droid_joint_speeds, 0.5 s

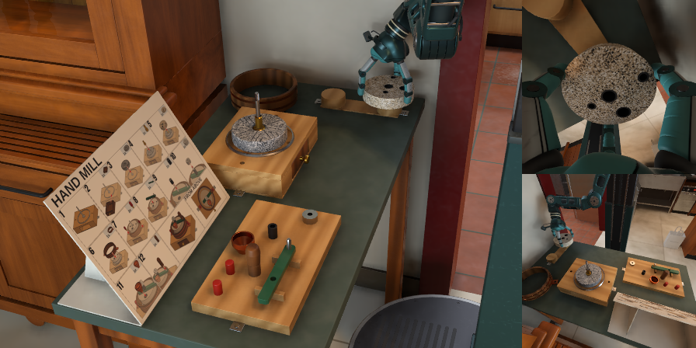R joints 72 15 77 40 -96 86, 261 -341 875, -1 0 -100, -91 -41 0, 128, tips 0 -72 153, 63 36 153, -63 36 153. Torso joints 816. Base. Camera -81 1331 1785, 33 -75 -57, -93 -36 -6

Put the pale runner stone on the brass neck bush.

[-0.46, -0.22, 0.77, 0.02, -0.13, 0.71, 0.23, 0.000, 0.000, 0.000, 0.000, 0.000, 0.000, 0.000, 0.000, 0.000, 0.000, 0.000, 0.000, 0.000]
